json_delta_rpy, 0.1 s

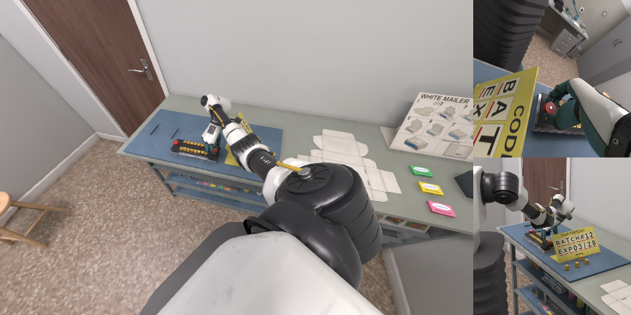R 490 -355 922, 0 0 -100, -22 98 0, 23, tips 16 28 125, 24 65 126, 7 66 125, -10 40 65, -21 39 59. Base. Head -46 53. Camera 45 -58 1548, 42 -43 -80, -72 -70 0

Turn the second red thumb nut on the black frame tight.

{"arm": {"rotation": {"roll": 0.0, "pitch": -0.2, "yaw": -1.2}, "grip": 0.07, "thumb": {"thumb_x": 0.5, "thumb_y": 5.3, "thumb_z": -1.8}, "index": {"index_x": -0.3, "index_y": -2.1, "index_z": -1.1}, "middle": {"middle_x": -0.3, "middle_y": -2.7, "middle_z": -0.5}, "ring": {"ring_x": 0.1, "ring_y": 0.5, "ring_z": -2.4}, "little": {"little_x": -0.2, "little_y": 0.4, "little_z": -2.4}}}
